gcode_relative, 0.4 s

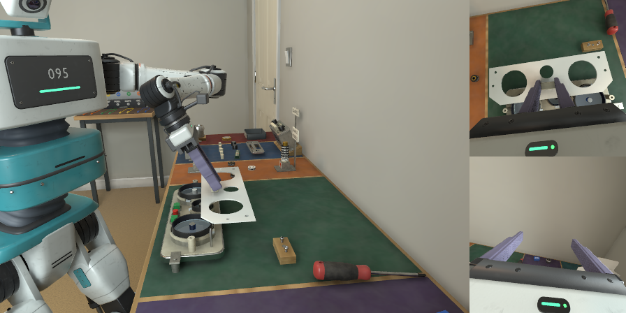R 428 -272 496, 91 41 -7, 42 -90 11, 128. L 412 176 99, 42 21 -88, 45 -89 0, 35. Base. Camera 737 -504 395, -35 89 -29, 93 36 -3

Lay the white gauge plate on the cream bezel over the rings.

T2 G91 G1 X-53.6 Y-43.2 Z0.0 A0.0 B0.0 C0.0 S26.1
